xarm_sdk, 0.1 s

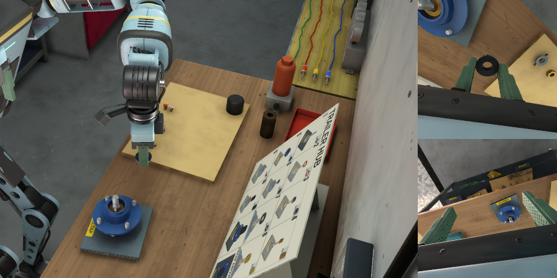R 285 -156 331, 0 0 -100, 0 100 0, 110. L 513 27 145, 0 0 -100, -45 89 0, 36. Base. Camera 889 -693 992, -21 68 -70, 93 36 7
right.set_servo_cartesian([285.4, -155.8, 331.0, -179.9, 0.0, 180.0])
right.set_gripper_position(850)
left.set_servo_cartesian([513.5, 26.7, 145.5, 179.8, 0.0, -153.5])
left.set_gripper_position(280)
base.move(0.0, 0.0, 0.0)

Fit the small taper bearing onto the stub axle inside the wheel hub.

right.set_servo_cartesian([285.3, -155.7, 330.7, -180.0, 0.0, 180.0])
left.set_servo_cartesian([510.6, -27.3, 155.5, 180.0, 0.1, -153.5])
left.set_gripper_position(223)
base.move(0.0, 0.1, 0.0)
